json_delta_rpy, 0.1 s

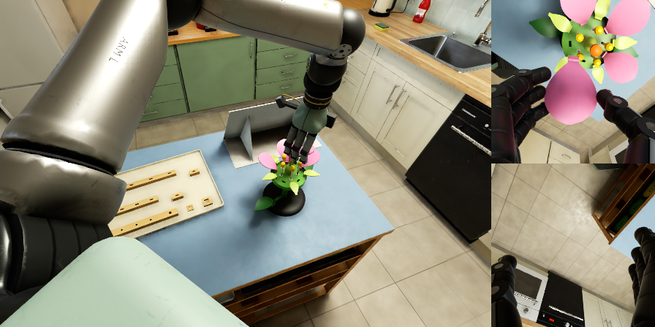R 464 -377 541, 0 0 -100, 0 100 0, 126, tips 0 -75 145, 23 74 147, 0 74 147, -23 74 147. L 600 173 318, 0 3 -100, 100 -5 0, 56, tips 0 36 145, 23 -32 146, 0 -38 147, -23 -33 146. Base. Head 34 48. Camera 121 42 776, 56 37 -74, 55 -83 0

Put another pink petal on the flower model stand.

{"right": {"position": {"x": 0.1, "y": -0.4, "z": -0.1}}, "left": {"position": {"x": 3.7, "y": -8.7, "z": -20.3}, "rotation": {"roll": 0.0, "pitch": 0.0, "yaw": -2.4}, "grip": 0.33}}
